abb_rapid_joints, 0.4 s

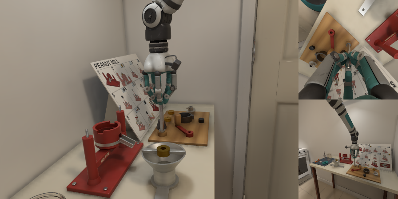R joints 39 51 85 0 44 -5, 536 -384 137, 0 0 -100, 83 -55 0, 8, tips 0 -13 148, 13 -4 147, 8 10 147, -6 9 149, -10 -4 148. Torso joints 791. Base. Camera 624 274 320, -7 -96 -27, -99 9 -6
MoveAbsJ [39.0,51.0,84.5,0.1,44.3,-5.5], vmax, fine, tool0;
g_MoveTo 7.6;
Set_thumb [0.0,-12.6,147.6];
Set_index [13.0,-4.3,147.4];
Set_middle [7.6,9.7,147.5];
Set_ring [-5.9,8.6,149.3];
Set_little [-10.4,-3.9,147.9];
Set_torso [791.5];
Set_base [0.0,0.0,0.0];

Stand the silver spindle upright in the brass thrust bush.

MoveAbsJ [39.0,50.5,84.7,0.1,44.6,-5.5], vmax, fine, tool0;
g_MoveTo 0.0;
Set_thumb [0.0,-0.6,139.6];
Set_index [-3.0,1.7,136.4];
Set_middle [-3.4,-4.3,136.5];
Set_ring [4.5,-5.8,136.4];
Set_little [6.6,2.1,135.9];
